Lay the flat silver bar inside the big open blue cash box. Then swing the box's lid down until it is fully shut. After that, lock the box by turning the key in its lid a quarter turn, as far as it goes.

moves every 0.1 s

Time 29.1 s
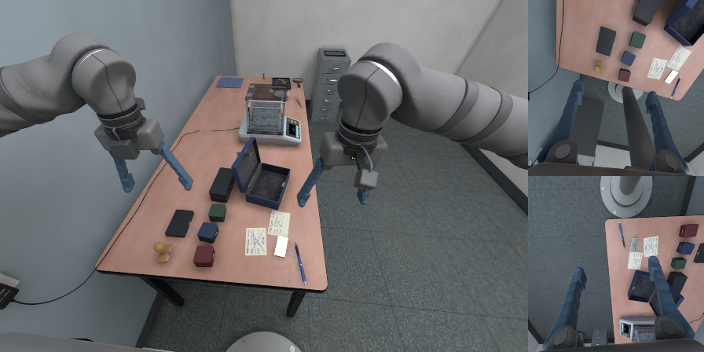C546 R538594320500600500400500496124e616549300 L437593331500600500600500504124e365545293

R500500500500500500491
R497507501498501500500
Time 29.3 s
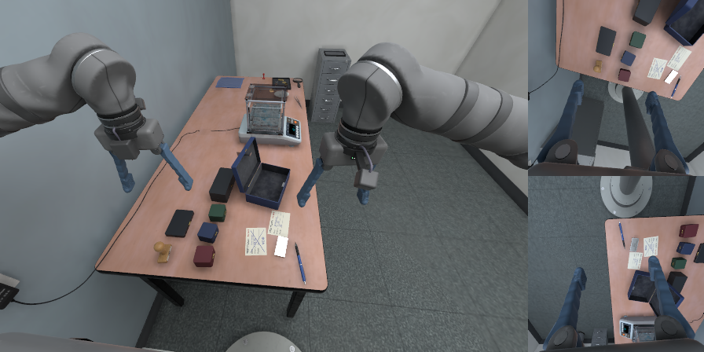C546 R538594320500600500400500496124e616549300 L437593331500600500600500504124e365545293

R492517502496503500475
R484533505492506501500
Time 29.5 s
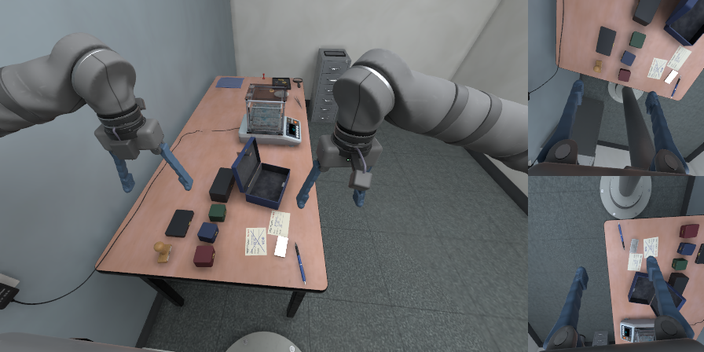C546 R536597321500600497400500498106e615550300 L437593331500600500600500504124e365545293

R477547507489508501465
R471558508486510502500e473544515
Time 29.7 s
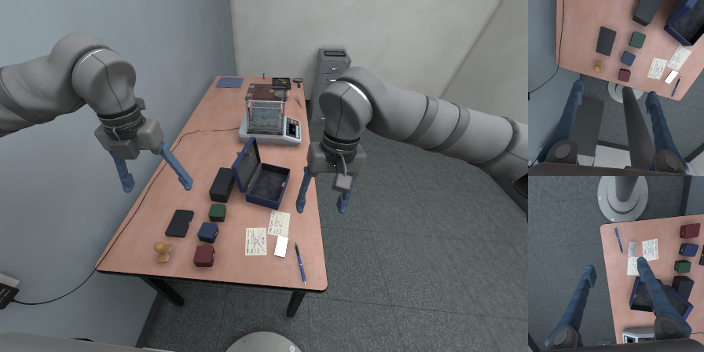C546 R532605322499599490400499503082e612555303 L437593331500600500600500504124e365545294

R468564508484510502481e469550514
R467567509484511502500e467552512
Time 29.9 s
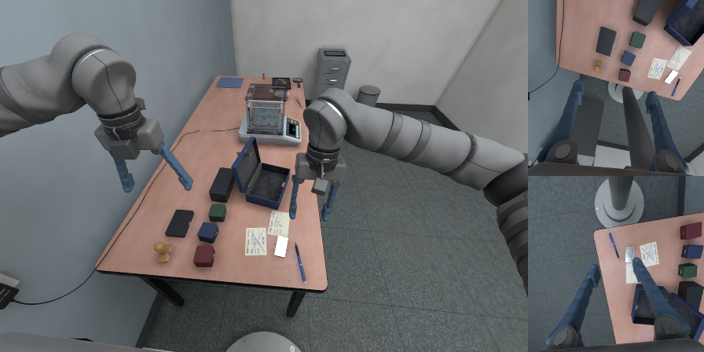C546 R527616323497598480400499509064e607562305 L437593331500600500600500504124e365545293

R467568509484511502483e465551509
R469570508484511502500e466549505
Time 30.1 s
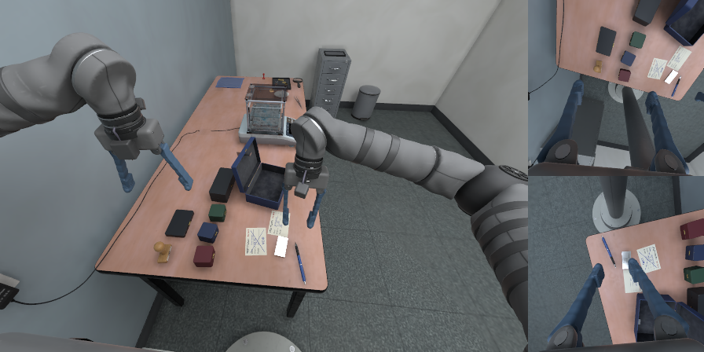C546 R522627325494596471401499516050e601571307 L437593331500600500600500504124e365545293

R472571507485511502500e467548501
R479569505489508501500e472543497
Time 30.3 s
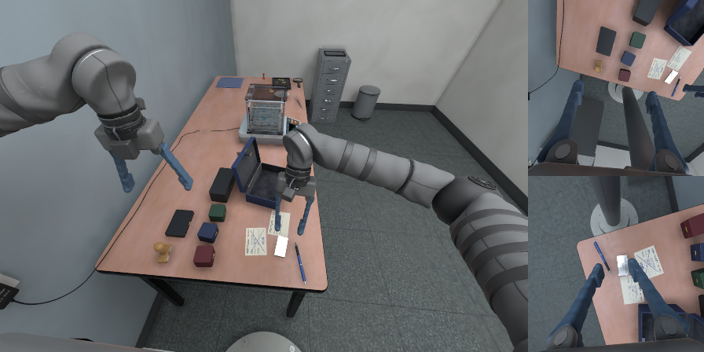C546 R518636326492593465402500521050e596579308 L437593331500600500600500504124e365545293

R485563504e479537494
R492551502
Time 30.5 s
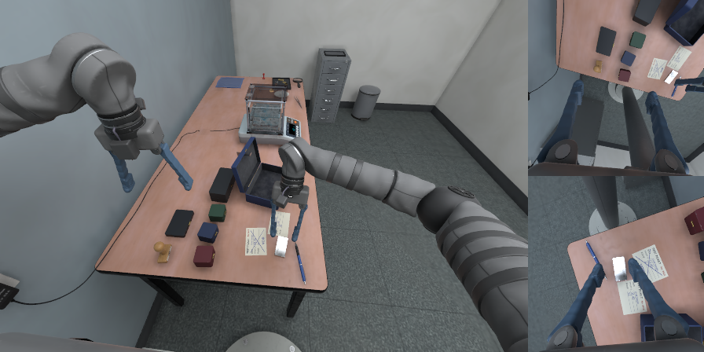C546 R515649327491591460403501524050e591585307 L437593331500600500600500504124e365545293

R496537501
R499522501
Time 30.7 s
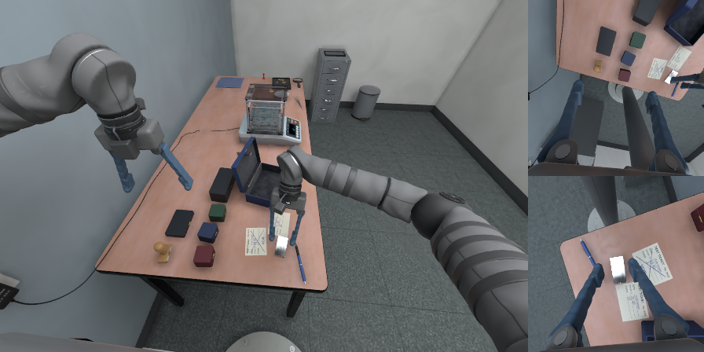C546 R514655327491591460403501524050e589589306 L437593331500600500600500504124e365545293

hold
hold
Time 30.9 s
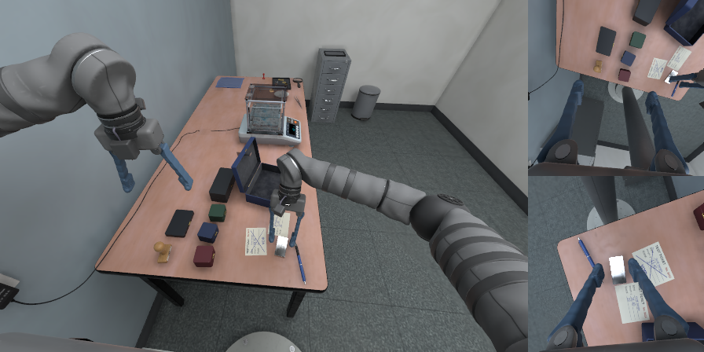C546 R514657327490591460403500524050e589590306 L437593331500600500600500504124e365545293

hold
hold
R500513500
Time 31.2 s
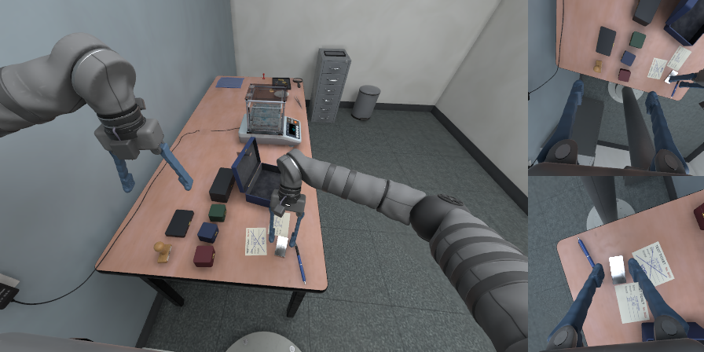C546 R514657327490591460403500524050e589590306 L437593331500600500600500504124e365545293

R500525500
R500531499
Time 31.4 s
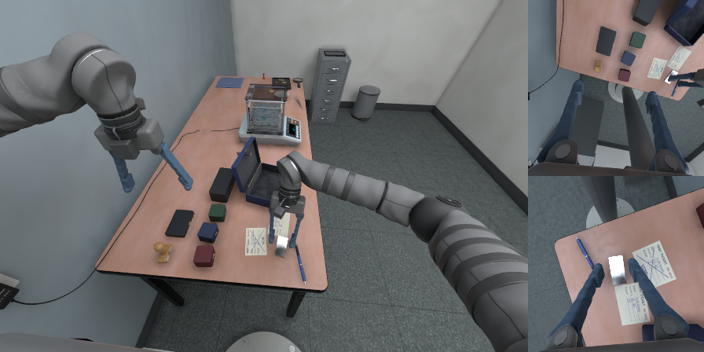C546 R514660327490591460403500524050e588592305 L437593331500600500600500504124e365545293

R500529500
R500523500
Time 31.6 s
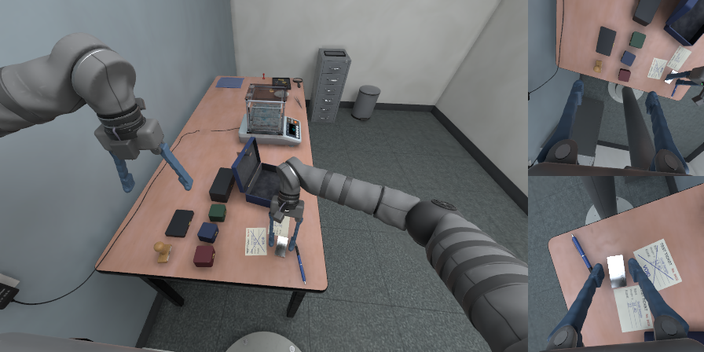C546 R514665327490591460403500524050e587594305 L437593331500600500600500504124e365545293

R500517501
R500510500
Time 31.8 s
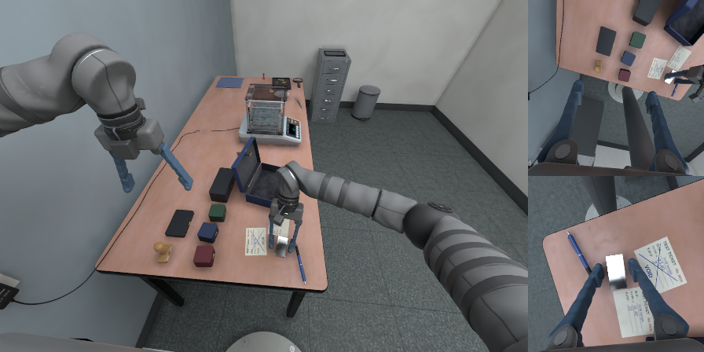C546 R514668327490591460403500524050e587595304 L437593331500600500600500504124e365545293

hold
R500502500
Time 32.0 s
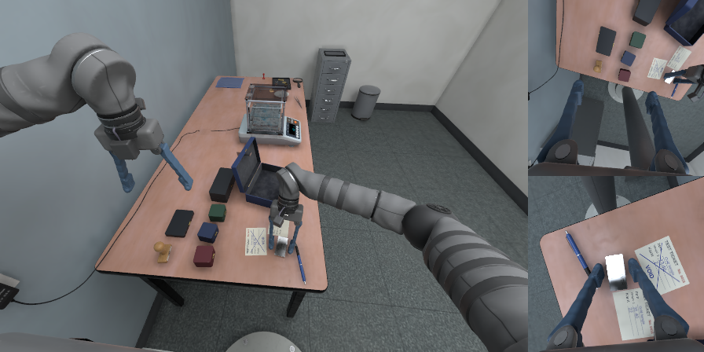C546 R514670327490591460403500524050e586596304 L437593331500600500600500504124e365545293

R500501500500500500477
hold
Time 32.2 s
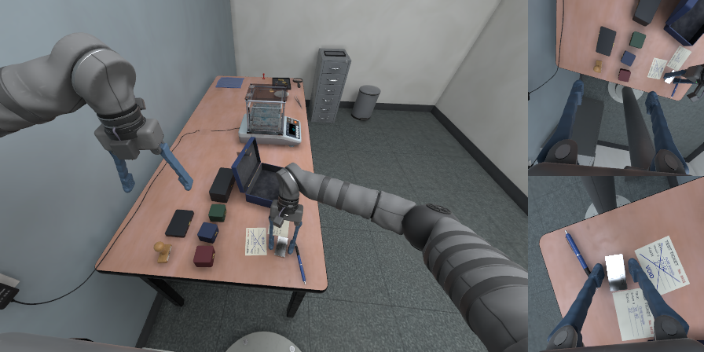C546 R514670327490591460403500524050e587596304 L437593331500600500600500504124e365545293

hold
hold
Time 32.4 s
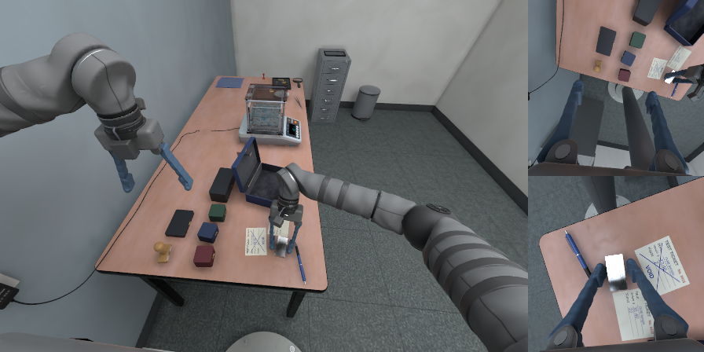C546 R514670327490591460403500524043e587596304 L437593331500600500600500504124e365545293

hold
hold
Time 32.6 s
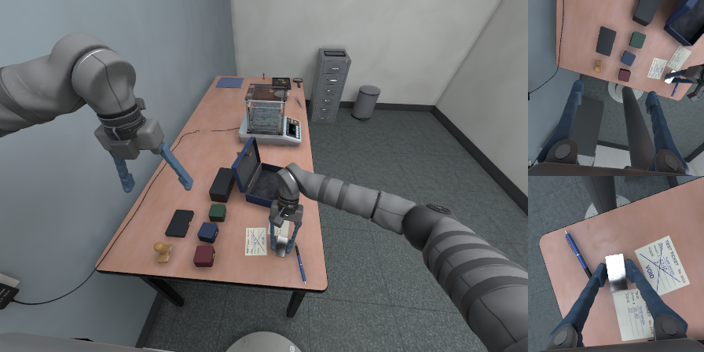C546 R514670327490591460403500524035e586596304 L437593331500600500600500504124e365545293

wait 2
R500488500e503498500
R500474501
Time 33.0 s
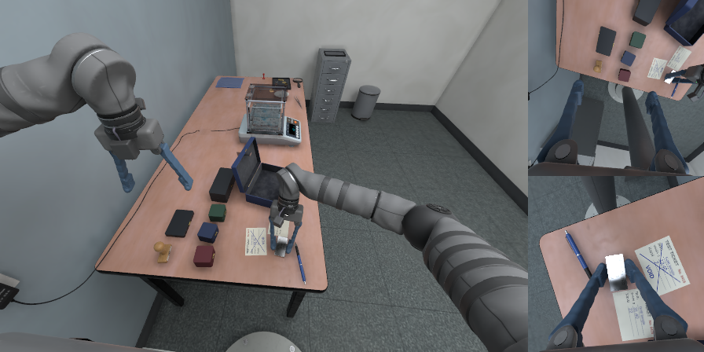C546 R514669327490591460403500524035e587596304 L437593331500600500600500504124e365545293

R499455506
R498444512500502500500
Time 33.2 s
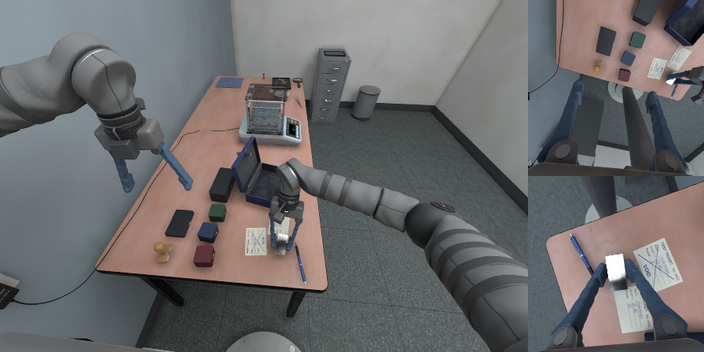C546 R514665327490591461403500524035e588593305 L437593331500600500600500504124e365545293

R496445523500512500500
R493455533499525500500e501487506
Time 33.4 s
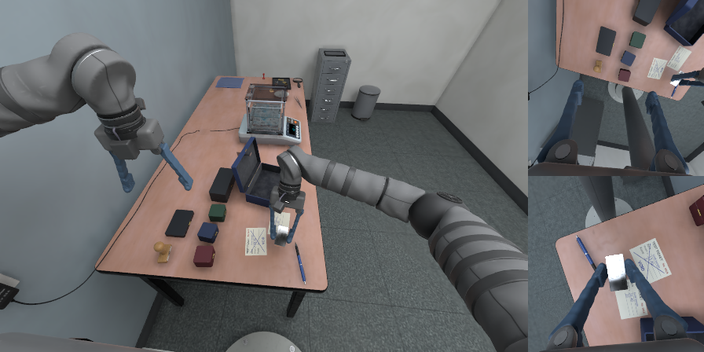C546 R513653330489592461404500528035e588588307 L437593331500600500600500504124e365545293

R491469546499537500500e498500501
R489481555500545500500
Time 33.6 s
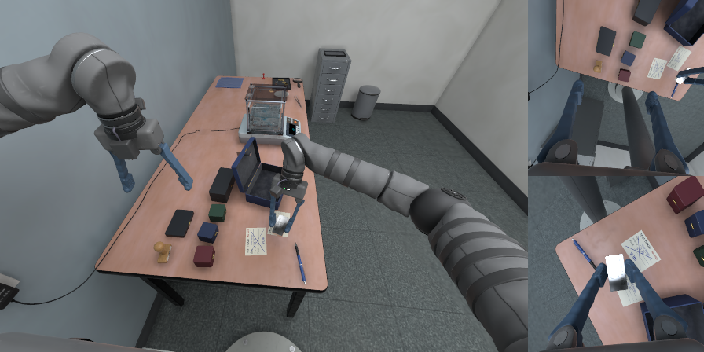C546 R513648335484591463409500540035e588587308 L437593331500600500600500504124e365545293

R488490563501549500500
R487494567501551500500
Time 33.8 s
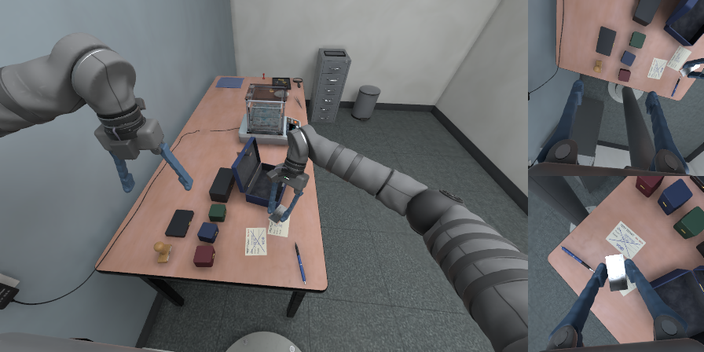C546 R510645347473591470427501568035e586589308 L437593331500600500600500504124e365545293

R487497569501551501500
R488498571501551500500e476511501
